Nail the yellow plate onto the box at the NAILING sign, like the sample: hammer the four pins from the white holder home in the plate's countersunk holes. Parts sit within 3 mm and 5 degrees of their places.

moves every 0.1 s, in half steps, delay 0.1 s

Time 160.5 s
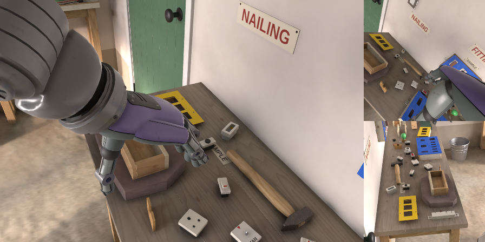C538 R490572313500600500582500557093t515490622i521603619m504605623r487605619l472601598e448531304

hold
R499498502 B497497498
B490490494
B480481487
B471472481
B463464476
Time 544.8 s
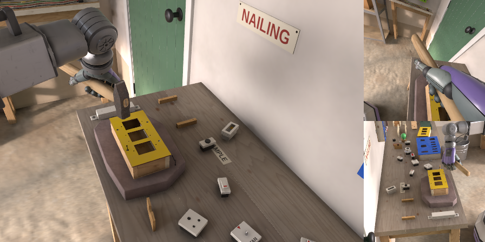C538 R446608396476594474505528596000t578585582i522533567m505531571r489530571l474532561e442556364

R499602497
R501668498
R499550497
R499376497
R498340496
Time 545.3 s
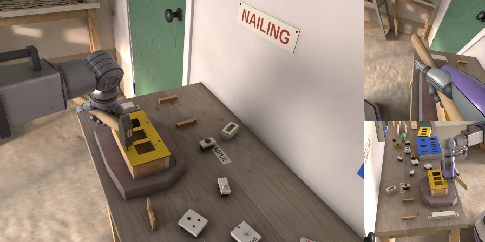C538 R446628396474593472505530595000t578585582i522533567m505531572r489530572l474532561e443572365

R498442496
R501594498
R501670498
R499552497
R499380497
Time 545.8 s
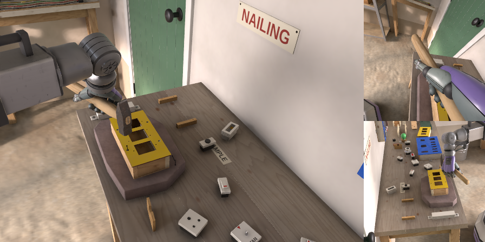C538 R446626396475593472505530595000t578585582i522533567m505531571r489530571l474532561e443570365

R499342497
R498426496
hold
hold
R499496497
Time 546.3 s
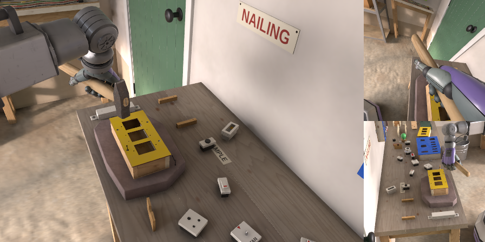C538 R446608396476593473505529596000t578585582i522533567m505531571r489530571l474532561e442556364

hold
hold
R501494496504498498500
R499492494506498499500
R499492494506498499500
R498512496
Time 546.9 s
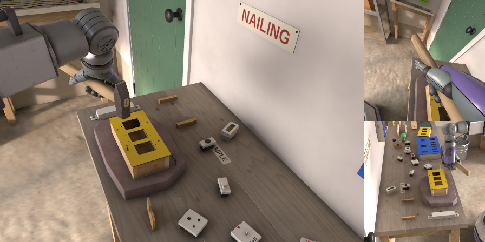C538 R446608395475594475504527596000t578585582i522533567m505531571r489530571l474532561e442556363

R501610498
R501680498
R499558497
R499368497
R498334496
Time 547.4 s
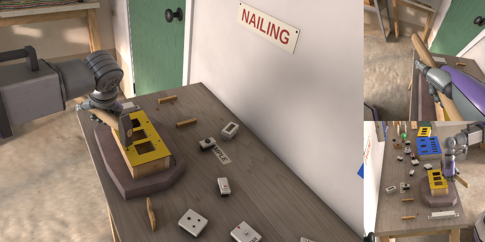C538 R446623396475594476503526597000t578585582i522533567m505531571r489530571l474532561e443573363

R498436496
R501602498
R501682498
R499558497
R501368498
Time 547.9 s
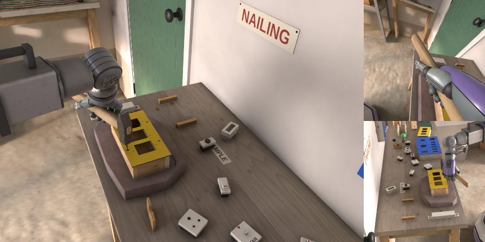C538 R446631395475594475503526596000t578585582i522533567m505531571r489530571l474532561e443572363

R499332497
R496422495
R499488497
hold
hold
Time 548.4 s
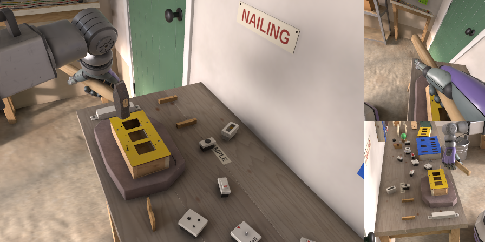C538 R446608395476594476504526597000t578585582i522533567m505531571r489530571l474532561e442556363

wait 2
R498496499
R498496499501498498500
hold
R501516498
R500616500
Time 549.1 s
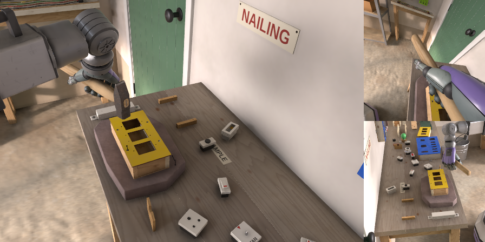C538 R446608396475594477503525597000t578585582i522533567m505531571r489530571l474532561e442556363

R500688500
R499556497
R501364496
R499326494m500500494r500499495
R496432495
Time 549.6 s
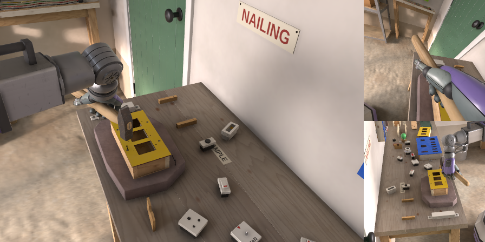C538 R446618396475594476503525597000t578585582i522533567m505531571r489530571l474532561e443565363

R500606500
R500690500
R501562498
R501364496
R499324494
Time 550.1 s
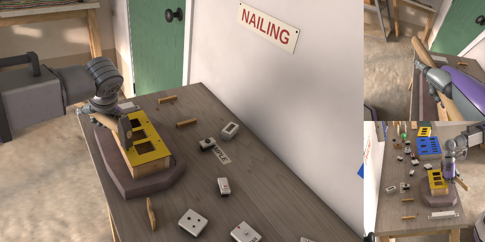C538 R446630396475594476503526597000t578585581i522533567m505531571r489530570l474532561e443574363

R496414495
hold
hold
hold
hold
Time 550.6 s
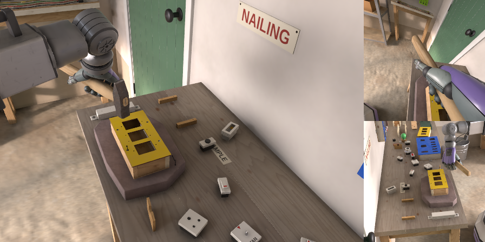C538 R446608396476594477503525597000t578585581i522533567m505531570r489529570l474531561e442556363

hold
R499492497501500498500
R499488497
R499484497503500499500
R501484498
hold
R499514497
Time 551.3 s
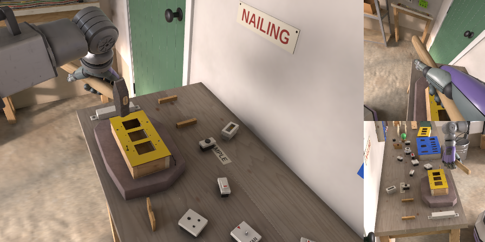C538 R446606396475594478503523597000t578585581i522533567m505531570r489529570l474531561e443555362

R499624497
R501718498
R501590498
R501362498
R499296494r500500496
